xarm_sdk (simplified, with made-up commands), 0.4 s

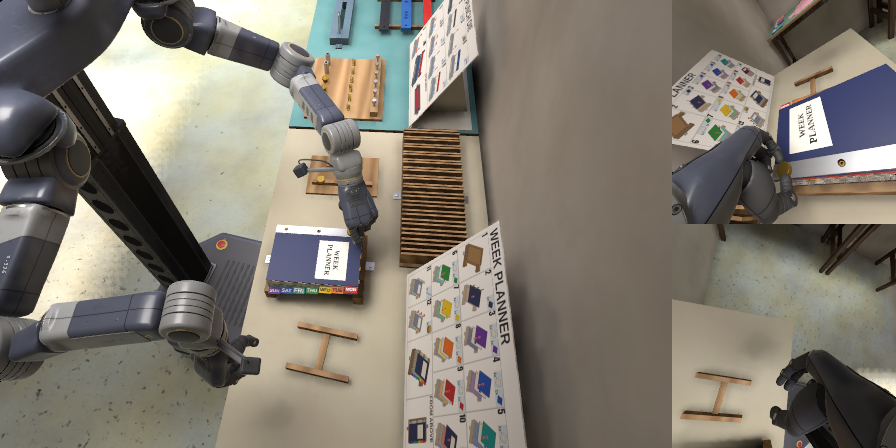R 444 -365 186, 20 54 -82, -28 -77 -57, 29, tips 14 25 124, 23 68 126, 7 69 125, -10 40 66, -22 39 59. L 544 -8 88, 1 0 -100, -55 84 0, 8, tips 18 -31 106, 18 -63 108, 7 -45 63, -10 -43 56, -22 -42 51. Base. Camera 694 -528 956, -19 52 -84, 96 28 -5
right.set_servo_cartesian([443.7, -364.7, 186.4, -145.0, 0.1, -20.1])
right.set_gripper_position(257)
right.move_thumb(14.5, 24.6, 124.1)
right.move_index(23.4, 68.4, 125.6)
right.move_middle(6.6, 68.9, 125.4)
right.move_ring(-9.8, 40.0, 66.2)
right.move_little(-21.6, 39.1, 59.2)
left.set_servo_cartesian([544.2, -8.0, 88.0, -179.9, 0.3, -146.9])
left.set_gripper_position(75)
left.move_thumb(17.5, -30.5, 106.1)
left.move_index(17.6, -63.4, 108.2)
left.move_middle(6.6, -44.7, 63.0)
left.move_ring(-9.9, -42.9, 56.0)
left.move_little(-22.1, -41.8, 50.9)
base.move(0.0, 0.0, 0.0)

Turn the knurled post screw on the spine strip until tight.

right.set_servo_cartesian([443.6, -364.8, 186.4, -145.0, 0.1, -20.1])
right.set_gripper_position(255)
right.move_thumb(14.6, 24.6, 124.2)
right.move_ring(-9.9, 40.0, 65.6)
right.move_little(-21.4, 39.0, 59.2)
left.set_servo_cartesian([544.3, -9.2, 86.3, -180.2, 0.2, -182.1])
left.set_gripper_position(0)
left.move_thumb(18.1, -40.0, 101.9)
left.move_index(19.6, -52.7, 102.8)
left.move_middle(6.6, -43.9, 63.6)
left.move_ring(-10.0, -43.2, 56.0)
left.move_little(-21.7, -41.8, 51.1)
base.move(0.0, 0.1, 0.0)
